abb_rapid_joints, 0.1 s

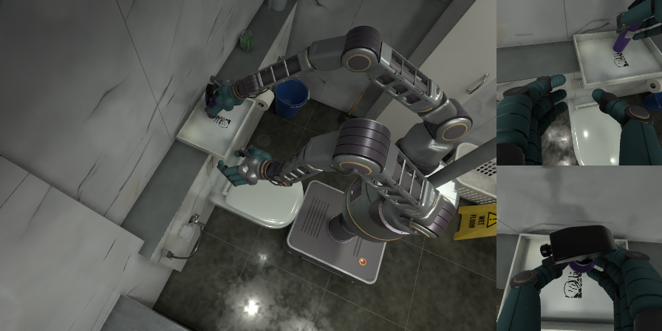R joints -22 62 -25 82 136 -6 -41, 987 -71 1032, 61 1 -79, 5 -100 3, 50, tips 0 -37 232, 37 31 233, 0 41 235, -37 31 234. L joints -8 40 -18 129 -13 -34 84, 750 176 1043, 71 -16 -69, -19 -98 3, 60, tips 0 45 232, 37 -43 234, 0 -43 235, -37 -43 235. Torso joints 236. Camera 515 681 2305, 12 -38 -92, -91 -42 5
T_ROB_R: MoveAbsJ [-22.5,61.9,-24.6,82.0,136.4,-5.8,-41.5], vmax, fine, tool0;
T_ROB_R: g_MoveTo 50.1;
T_ROB_R: Set_thumb [0.0,-37.0,231.9];
T_ROB_R: Set_index [36.8,31.1,232.9];
T_ROB_R: Set_middle [0.0,41.4,235.3];
T_ROB_R: Set_ring [-36.8,31.1,233.7];
T_ROB_L: MoveAbsJ [-8.4,40.5,-18.2,128.5,-12.5,-34.3,84.2], vmax, fine, tool0;
T_ROB_L: g_MoveTo 59.8;
T_ROB_L: Set_thumb [0.0,45.4,231.7];
T_ROB_L: Set_index [36.8,-42.7,234.5];
T_ROB_L: Set_middle [0.0,-42.7,234.6];
T_ROB_L: Set_ring [-36.8,-42.8,234.5];
Set_torso [236.5];

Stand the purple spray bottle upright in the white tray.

T_ROB_R: MoveAbsJ [-22.5,61.9,-24.7,82.1,136.4,-5.7,-41.4], vmax, fine, tool0;
T_ROB_R: g_MoveTo 52.0;
T_ROB_R: Set_thumb [0.0,-38.5,231.8];
T_ROB_R: Set_index [36.9,33.7,233.0];
T_ROB_R: Set_middle [0.0,42.8,235.2];
T_ROB_R: Set_ring [-36.9,33.6,233.7];
T_ROB_L: g_MoveTo 59.9;
T_ROB_L: Set_thumb [0.0,45.5,231.6];
T_ROB_L: Set_index [36.9,-42.8,234.4];
T_ROB_L: Set_middle [0.0,-42.8,234.6];
T_ROB_L: Set_ring [-36.9,-43.2,234.4];
